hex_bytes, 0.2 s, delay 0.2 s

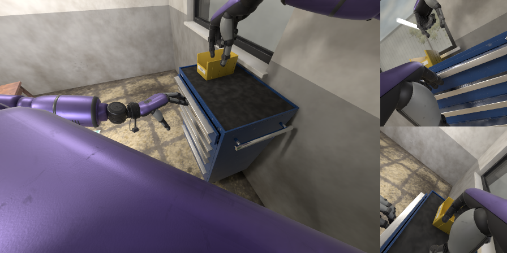R 138 267 681, 0 100 0, -36 0 93, 51, tips 27 29 218, 27 135 219, 11 76 130, -17 70 115, -38 68 104. L -93 585 585, 56 80 21, -58 56 -59, 168, tips 26 19 216, 37 -181 219, 7 -183 219, -22 -184 213, -49 -181 180. Camera 576, 0 77 64, 100 1 0

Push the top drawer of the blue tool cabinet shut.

800800800800800800B2B8008008008008008008008008008008008008008008008157CF8298008008000008008008007F77E87EF800800800800800800800800800
